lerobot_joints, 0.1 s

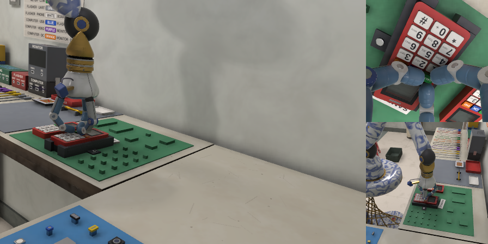R joints -13 27 -39 122 26 39 -129, 417 -136 885, 0 -1 -100, 9 100 -1, 9, tips 0 -12 132, 12 6 133, -11 6 133. Torso joints 519. Base. Camera -83 -678 1122, 86 45 -24, 49 -86 13
{"j1.pos": -12.7, "j2.pos": 27.4, "j3.pos": -39.2, "j4.pos": 121.6, "j5.pos": 26.5, "j6.pos": 39.5, "j7.pos": -129.0, "grip.pos": 7, "thumb_x.pos": 0.0, "thumb_y.pos": -12.0, "thumb_z.pos": 132.1, "index_x.pos": 11.6, "index_y.pos": 6.4, "index_z.pos": 132.5, "middle_x.pos": -11.5, "middle_y.pos": 6.0, "middle_z.pos": 132.6, "t1.pos": 518.7, "forward.pos": 0.0, "left.pos": 0.0, "turn_left.pos": 0.0}

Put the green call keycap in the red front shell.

{"j1.pos": -12.6, "j2.pos": 27.5, "j3.pos": -39.1, "j4.pos": 121.7, "j5.pos": 26.6, "j6.pos": 39.3, "j7.pos": -129.1, "grip.pos": 0, "thumb_x.pos": 0.0, "thumb_y.pos": -10.0, "thumb_z.pos": 131.1, "index_x.pos": 7.6, "index_y.pos": 4.4, "index_z.pos": 130.5, "middle_x.pos": -7.5, "middle_y.pos": 4.1, "middle_z.pos": 130.6, "t1.pos": 518.6, "forward.pos": 0.0, "left.pos": 0.1, "turn_left.pos": 0.0}
